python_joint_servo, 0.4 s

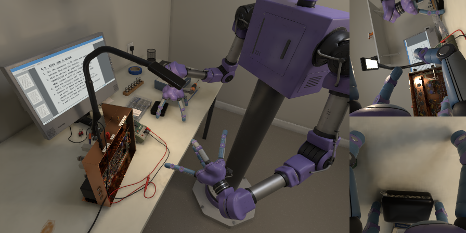R joints -9 14 117 71 -141 49, 393 -306 774, -5 2 -100, 97 23 -4, 195, tips 0 -109 179, 110 0 179, -1 114 178, -113 0 178. L joints -2 14 83 148 -107 -44, 470 109 903, 9 -98 16, -35 -18 -92, 40, tips 0 30 179, 144 0 160, 0 -30 179, -143 0 160. Camera 806 575 1526, -34 -69 -64, -92 39 7
right.servo_j([-0.153, 0.247, 2.037, 1.246, -2.466, 0.849])
right.gripper.move(0.195)
right.move_thumb(0.000, -0.109, 0.179)
right.move_index(0.110, 0.000, 0.179)
right.move_middle(-0.001, 0.114, 0.178)
right.move_ring(-0.113, 0.000, 0.178)
left.servo_j([-0.036, 0.251, 1.444, 2.590, -1.872, -0.763])
left.gripper.move(0.040)
left.move_thumb(0.000, 0.030, 0.179)
left.move_index(0.144, 0.000, 0.160)
left.move_middle(0.000, -0.030, 0.179)
left.move_ring(-0.143, 0.000, 0.160)

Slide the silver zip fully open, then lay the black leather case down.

right.servo_j([-0.150, 0.256, 2.050, 1.273, -2.487, 0.873])
right.move_thumb(0.000, -0.110, 0.179)
right.move_index(0.109, 0.000, 0.179)
right.move_middle(0.000, 0.110, 0.179)
right.move_ring(-0.111, 0.000, 0.179)
left.move_index(0.147, 0.000, 0.157)
left.move_ring(-0.147, 0.000, 0.157)
